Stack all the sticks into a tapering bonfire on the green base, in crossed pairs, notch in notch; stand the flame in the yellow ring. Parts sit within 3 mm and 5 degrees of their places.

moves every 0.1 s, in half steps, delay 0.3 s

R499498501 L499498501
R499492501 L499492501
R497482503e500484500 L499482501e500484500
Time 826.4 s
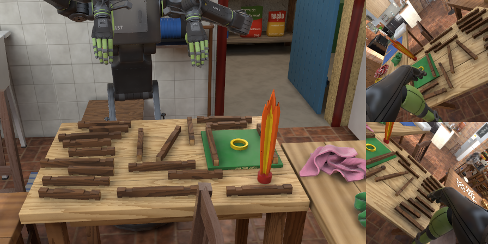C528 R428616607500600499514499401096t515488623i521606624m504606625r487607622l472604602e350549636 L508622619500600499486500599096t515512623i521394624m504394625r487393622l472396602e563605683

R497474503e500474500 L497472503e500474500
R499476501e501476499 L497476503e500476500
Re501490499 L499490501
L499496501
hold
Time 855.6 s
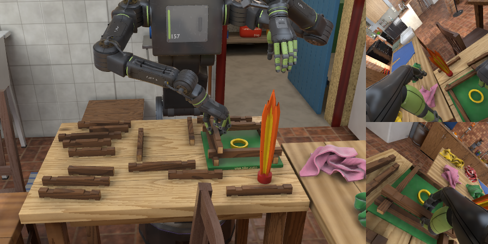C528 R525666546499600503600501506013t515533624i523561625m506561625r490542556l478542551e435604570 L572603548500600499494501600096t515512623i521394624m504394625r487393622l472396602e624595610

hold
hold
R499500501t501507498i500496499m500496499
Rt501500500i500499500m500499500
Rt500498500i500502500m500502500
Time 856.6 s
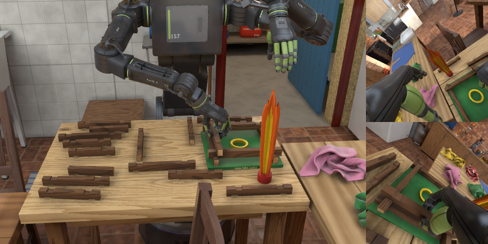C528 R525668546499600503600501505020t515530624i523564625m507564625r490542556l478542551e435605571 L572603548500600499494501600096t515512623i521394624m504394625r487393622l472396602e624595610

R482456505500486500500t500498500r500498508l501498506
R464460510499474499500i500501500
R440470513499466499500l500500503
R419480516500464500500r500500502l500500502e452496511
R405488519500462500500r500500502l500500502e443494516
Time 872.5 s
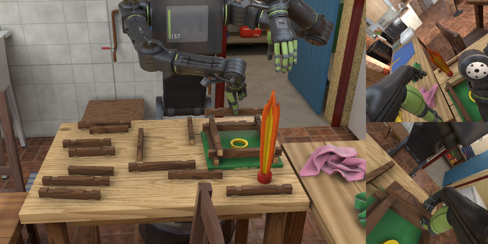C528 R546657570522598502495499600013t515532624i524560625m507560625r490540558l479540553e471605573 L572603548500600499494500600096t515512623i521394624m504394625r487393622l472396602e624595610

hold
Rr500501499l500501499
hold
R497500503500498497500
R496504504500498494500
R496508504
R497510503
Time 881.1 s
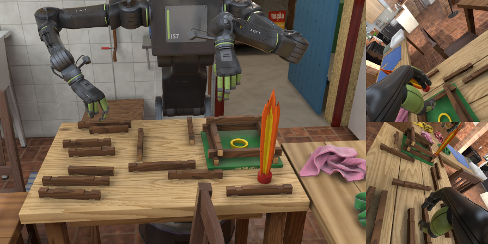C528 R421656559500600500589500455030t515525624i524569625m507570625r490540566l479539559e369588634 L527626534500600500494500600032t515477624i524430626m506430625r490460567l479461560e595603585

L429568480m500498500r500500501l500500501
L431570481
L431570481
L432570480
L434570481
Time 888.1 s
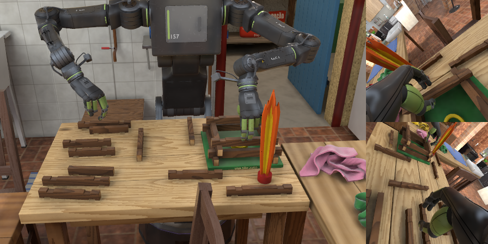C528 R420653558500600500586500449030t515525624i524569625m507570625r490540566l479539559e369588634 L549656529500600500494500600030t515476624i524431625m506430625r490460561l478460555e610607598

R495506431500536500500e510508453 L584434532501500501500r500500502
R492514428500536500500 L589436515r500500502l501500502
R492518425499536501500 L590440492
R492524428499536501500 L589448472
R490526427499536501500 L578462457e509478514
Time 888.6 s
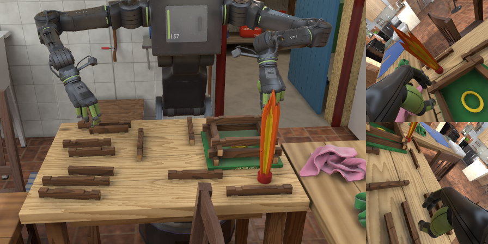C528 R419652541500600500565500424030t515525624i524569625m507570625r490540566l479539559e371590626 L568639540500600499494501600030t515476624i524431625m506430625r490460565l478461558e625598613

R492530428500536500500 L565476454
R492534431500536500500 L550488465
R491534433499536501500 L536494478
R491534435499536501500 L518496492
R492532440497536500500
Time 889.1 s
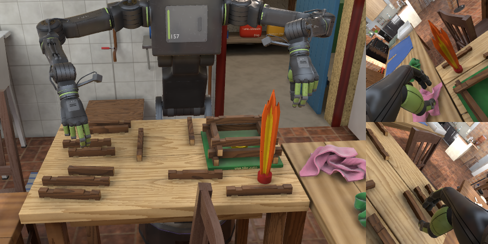C528 R416660520500600501536501407030t515525624i524569625m507570625r490540566l479539559e376595612 L589629531500600500494500600030t515476624i524431625m506430625r490460566l479461559e629591620

R493526448497532500500 L500498503
R493520456499528501500
R494514468499520501500
R496506478500514500500
R498500490500508500500
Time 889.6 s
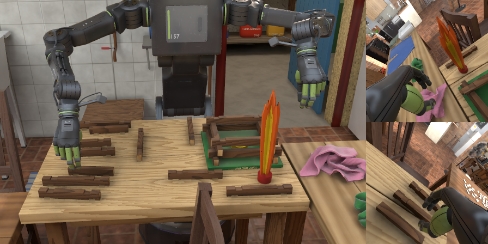C528 R414668503500600500505500400030t515525624i524569625m507570625r490540566l479539559e386601598 L593628529500600499494500600030t515476624i524431625m506430625r490460566l479461559e629591620

hold
hold
hold
hold
R500498500
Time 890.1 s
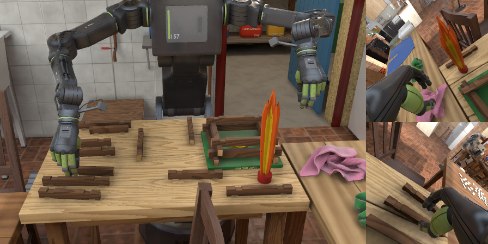C528 R413670499500600500495500400030t515525624i524569625m507570625r490540566l479539559e390603594 L593629529500600499494501600030t515476624i524431625m506430625r490460566l479461559e629591620

L499498501
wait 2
R499516504
R496536504501500501500e510510495
R496542504e512512492
R500534503t500505500i500495500m500494500
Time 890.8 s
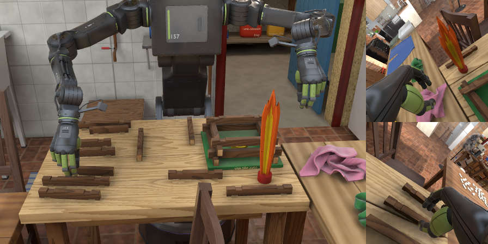C528 R413670499500600500495500400030t515525624i524569625m507570625r490540566l479539559e390603594 L593629529500600500494500600030t515476624i524431625m506430625r490460566l479461559e629591620

R500526503t500502500i500498500m500499500
R500514503t500506499i499497500m499496499r500501499l500500499
R499506501t500503500i500496500m500494500r500501500l500500501
R500500503m500495500l500500501
Rt500502501i500496500m500496500r500500501l500500501
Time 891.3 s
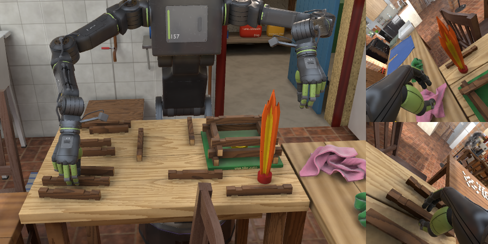C528 R413679499499600501496501400024t515527624i524566625m507567625r490540566l479539559e393606593 L593629529500600499494500600030t515476624i524431625m506430625r490460566l479461559e629591620

Rt500503500i500495500m500496500
Rt500504500
R499496501t500504499i500499499m500498499l500500499
R499480501t501511497i499497499m499496498r500500497l500500497
R506464503500498500500t501517494i499494497m499494496l501500497
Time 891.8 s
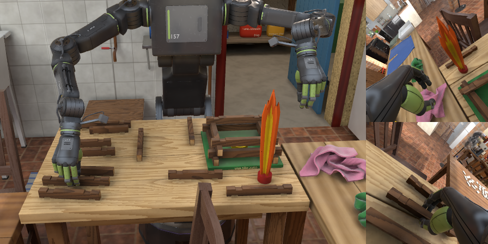C528 R413680499499600501495501400016t515530624i524562625m506562625r490540566l479539560e393607593 L593629529500600499494500600030t515476624i524431625m506430625r490460566l479461559e629591620

R532454512499490499500m499493496r500500497
R564452522499480499500t501516495i499491497m500491497r500500497l501501497
R585456531500474500500m500491497r500500497
R597462533500470500500e501484493
R600466533501468499500r500500497l500500498
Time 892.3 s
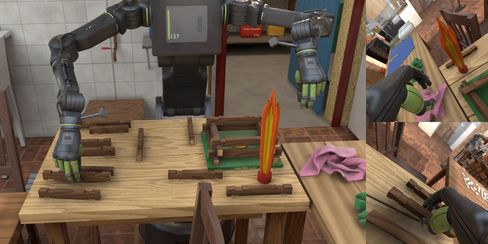C528 R416674500499600500499500400013t515533624i524561625m506561625r490540563l479539557e391604594 L592629529500600500494500600030t515476624i524431625m506430625r490460566l479461559e629591620

R601468534501468499500
R600470536501468499500 L499496501
R600472536500470500500r500501498l500501498
R600474536500470500500e524494476
R601474534501468499500e527490473
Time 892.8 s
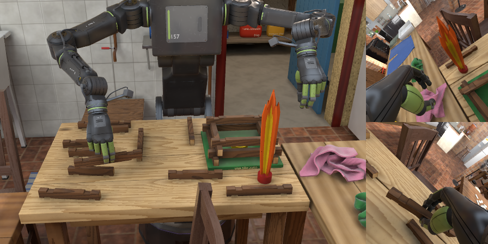C528 R441664508499600500526500403013t515532624i524560625m506560625r490540559l479540554e391601592 L593629529500600500494500600030t515476624i524431625m506430625r490460566l479461559e629591620

R600476536501468499500r499501499l500501499
R600478536501468499500
R601476534500468497500
R600478536499468499500r500501499
R600480536500468500500e553492464
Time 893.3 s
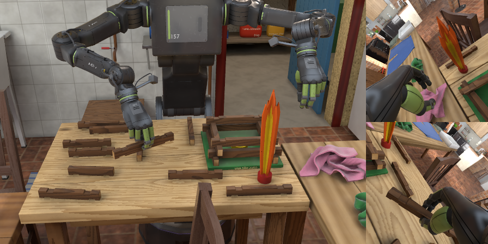C528 R469658517499600501553501415013t515532624i524560625m506560625r490541557l478541552e398600586 L593629529500600500494500600030t515476624i524431625m506430625r490460566l479461559e629591620

R600482536501468499500
R601482534501468499500
R601482534499468499500
R598484534499468499500
R598486534500468500500
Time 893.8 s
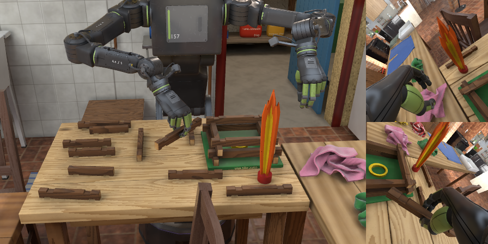C528 R497653526500600501576501435013t515532624i524560625m506560625r490542556l478542551e411599577 L593628529500600499494501600030t515476624i524431625m506430625r490460566l479461559e629591620

R600488536500468500500e581496479
R601488537499468499500e585496483
R600492536500470497500e591502488
R601494534501468499500
R598500534500468500500
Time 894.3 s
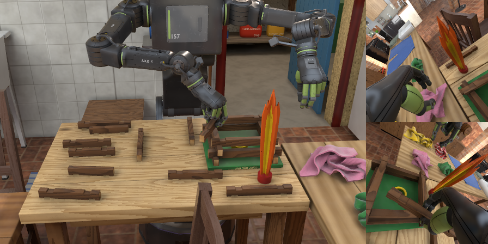C528 R525650535499600501592501462013t515532624i524560625m506560625r490542556l478542551e432599570 L593629529500600500494500600030t515476624i524431625m506430625r490460566l479461559e629591620

R597504536499470499500
R587508532499474499500
R572514527500476500500
R548522519500484500500
R526522510499492499500
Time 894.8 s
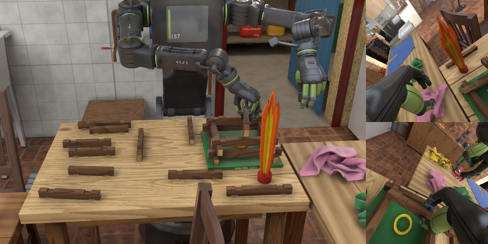C528 R553650544499600501600501491013t515532624i524560625m506560625r490542556l478542551e458600569 L593629529500600500494500600030t515476624i524431625m506430625r490460566l479461559e629591620

R507512504
hold
R497498503
hold
hold
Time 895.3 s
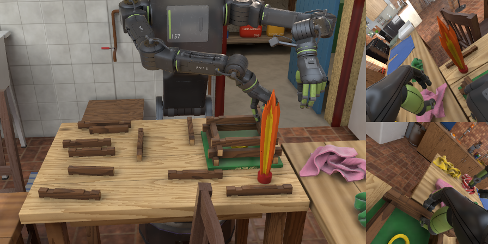C528 R565655548499600501600501504013t515532624i524560625m506560625r490542556l478542551e473604573 L593629529500600499494500600030t515476624i524431625m506430625r490460566l479461559e629591620

hold
R496496502 L497498503
R494496500
hold
R496496502
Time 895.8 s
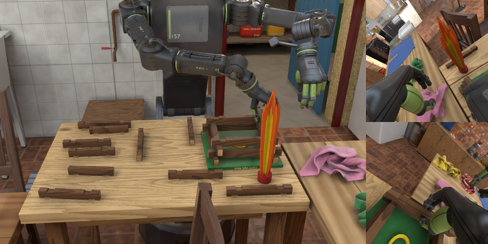C528 R566655548499600501600501504013t515532624i524560625m506560625r490542556l478542551e472604573 L593629529500600499494501600030t515476624i524431625m506430625r490460566l479461559e629591620

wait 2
R497500503499498499500
R499504504496498499500
R499508504494498500500
R499510504
R499510504
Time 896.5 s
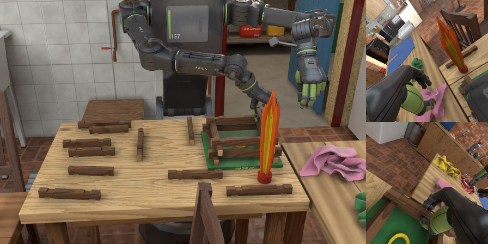C528 R565655548499600500600501504013t515532624i524560625m506560625r490542556l478542551e472604573 L593629529500600499494500600030t515476624i524431625m506430625r490460566l479461559e629591620

R497510503
R497508503
hold
hold
hold
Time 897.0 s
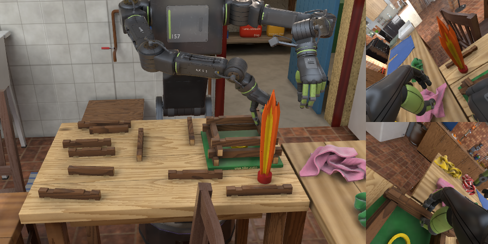C528 R565659548499600498600501505013t515532624i524560625m506560625r490542556l478542551e472606574 L593629529500600499494500600030t515476624i524431625m506430625r490460566l479461559e629591620

Rt501508498i499496499m500496498
R497500503t500499500i500499500m500499500
Rt500498500i500502500m500502500
Rt500496500i500504500m500504500
R497498503t500495500i500507500m500508500r500499502l500499501
R497492503t500495500i500506500r500497503l500500503
R497474503t500497500r500498506l500499504
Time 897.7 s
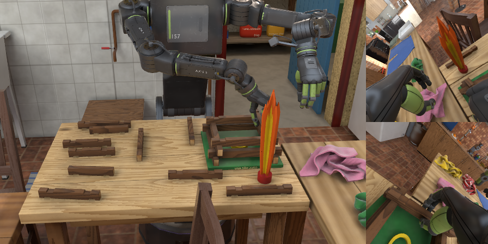C528 R565659549499600498600501505017t515530624i524561625m507561625r490542556l478542551e472606574 L593629529500600499494500600030t515476624i524431625m506430625r490460566l479461559e629591620

R492456503t500499500m500501500r500499504l501497504
R464450510500490500500r500500503l501498505e465470482
R433456521500480500500r500500502e432468477
R408472528501474499500r500500502e414484479
R396484533501470499500r500500502l500500502
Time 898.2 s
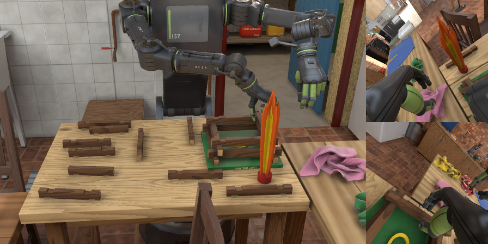C528 R564653549499600498600501506028t515525624i524568625m507569626r490540562l478540556e471604573 L593629529500600499494500600030t515476624i524431625m506430625r490460566l479461559e629591620

R391494534501468501500r500500502
R393500536501466501500r500500502
R393504536501466501500
R391508534501466501500
R391510534501466501500
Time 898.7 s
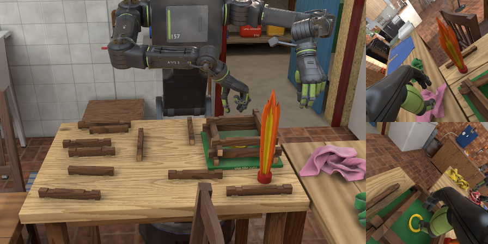C528 R539648556500600498595501532028t515525624i524568625m507569625r490540565l478539560e448601568 L592628529500600499494501600030t515476624i524431625m506430625r490460566l479461559e629591620

R391510534503466500500
R391512534503464500500
R393516536501464501500
R394516534501466501500
R394518534501466501500e435498533
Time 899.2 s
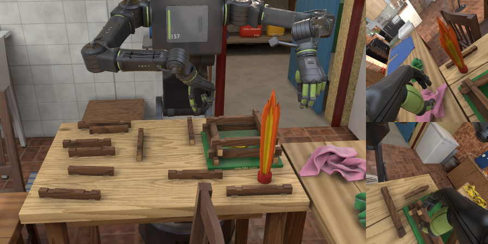C528 R510651565500600498580501559028t515525624i524568625m507569625r490540566l478539560e425605573 L593629529500600499494500600030t515476624i524431625m506430625r490460566l479461559e629591620

R393520533501464501500e435494536
R393520533501464501500e438496539
R394522534501466501500e440498543
R394522534501466501500e444494544
R394522534501464501500
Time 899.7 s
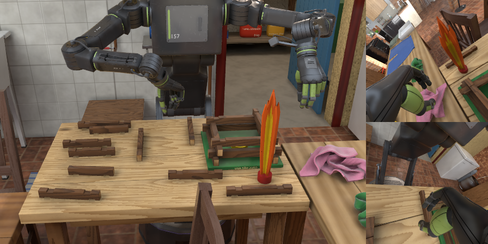C528 R482656574500600499557501582028t515525624i524568625m507569625r490540566l478539560e406606582 L593629529500600499494500600030t515476624i524431625m506430625r490460566l479461559e629591620

R396524533500464500500e450486547
R396524533500466500500e452482548
R396524533501468501500e455484551
R398524532501470501500
R401522532500472500500
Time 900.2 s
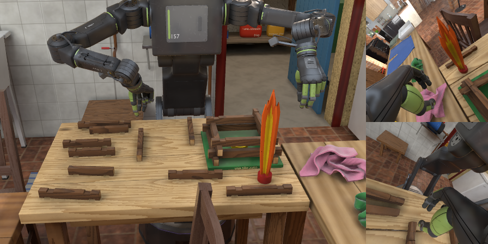C528 R453662582500600499528501596028t515525624i524568625m507569625r490540566l478539560e390604595 L593628529500600499494500600030t515476624i524431625m506430625r490460566l479461559e629591620

R407518529499476501500
R418514526500482503500
R440508519501490501500
R458502514
R479498508
